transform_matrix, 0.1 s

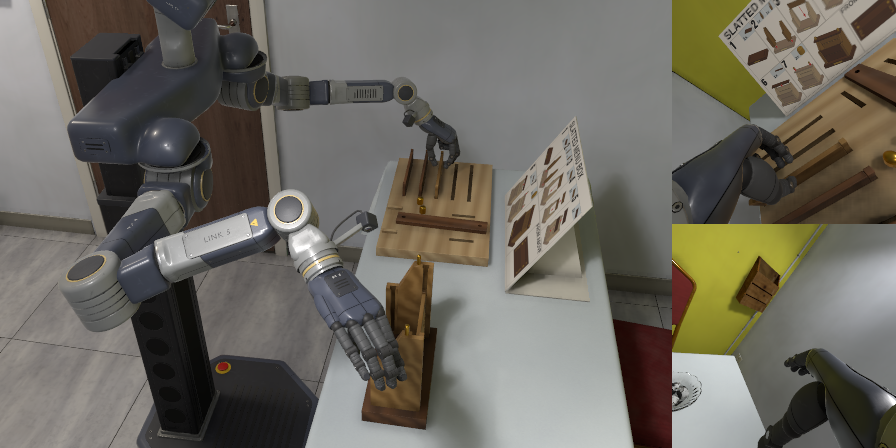R 473 -539 377, 27 -32 -91, 58 -69 42, 96, tips 15 -12 123, 21 106 124, 4 106 125, -13 107 122, -28 104 102. L 544 511 89, 0 0 -100, -100 5 0, 17, tips 15 -31 125, 24 -63 126, 7 -63 125, -10 -40 66, -21 -39 59. Base. Camera 547 -1198 1084, -15 80 -58, 99 16 -3
right matrix: 0.766 0.584 0.268 0.473 0.643 -0.695 -0.322 -0.539 -0.002 0.419 -0.908 0.377; gripper: 0.096; thumb: 0.015 -0.012 0.123; index: 0.021 0.106 0.124; middle: 0.004 0.106 0.125; ring: -0.013 0.107 0.122; little: -0.028 0.104 0.102
left matrix: -0.046 -0.999 0.003 0.544 -0.999 0.046 0.004 0.511 -0.004 -0.003 -1.000 0.089; gripper: 0.017; thumb: 0.015 -0.031 0.125; index: 0.024 -0.063 0.126; middle: 0.007 -0.063 0.125; ring: -0.010 -0.040 0.066; little: -0.021 -0.039 0.059
base: 0.000 0.000 0.000

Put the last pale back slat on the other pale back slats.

left matrix: -0.045 -0.999 0.003 0.543 -0.999 0.045 0.004 0.511 -0.004 -0.003 -1.000 0.067; gripper: 0.007; thumb: 0.015 -0.035 0.125; index: 0.024 -0.056 0.126; middle: 0.007 -0.058 0.125
